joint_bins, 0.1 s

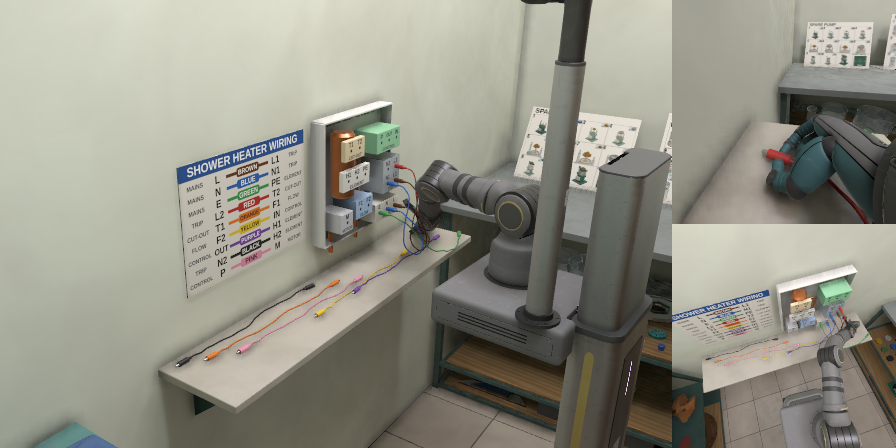R joints 9 85 -42 65 5 -5 109, 585 -395 0, 68 -9 -73, -14 -99 0, 4, tips 15 26 91, 15 46 92, 5 38 53. Torso joints 589. Base. Camera -510 1363 835, 59 -72 -37, -77 -63 1

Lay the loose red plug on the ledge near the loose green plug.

128 128 128 128 128 128 128 16 128 128 128 128 128 128 128 128 128 128 128 128 128
